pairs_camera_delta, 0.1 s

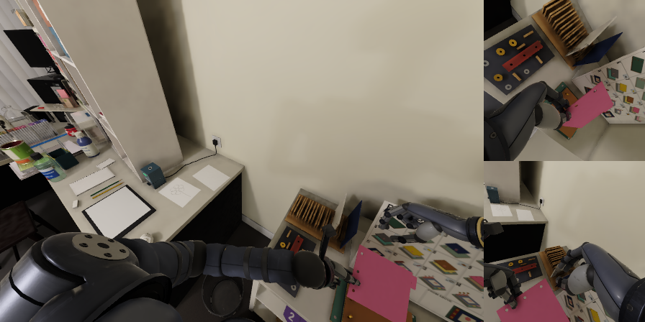R 395 187 428, -30 70 64, -13 -70 70, 16, tips 15 31 124, 23 62 125, 7 63 126, -10 41 65, -21 39 59. L 322 345 466, 88 47 -4, 6 -19 -98, 0, tips 15 -41 124, 23 -53 125, 6 -51 125, -10 -42 56, -22 -42 51. Base. Camera 740, 0 -77 -64

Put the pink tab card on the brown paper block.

R: position x=-2 y=+19 z=+18 rotation rx=+0.0 ry=-1.7 rz=-6.6 thumb thumb_x=+0 thumb_y=+0 thumb_z=+0 index index_x=+0 index_y=+0 index_z=+0 middle middle_x=+0 middle_y=+0 middle_z=+0 ring ring_x=+0 ring_y=-1 ring_z=+1 little little_x=+0 little_y=+1 little_z=+1 | L: position x=+5 y=+16 z=+4 rotation rx=-8.5 ry=+1.3 rz=+2.4 thumb thumb_x=+2 thumb_y=-16 thumb_z=-7 index index_x=-2 index_y=+9 index_z=-3 middle middle_x=+0 middle_y=+8 middle_z=-4 ring ring_x=+0 ring_y=+0 ring_z=+0 little little_x=+0 little_y=+0 little_z=+0
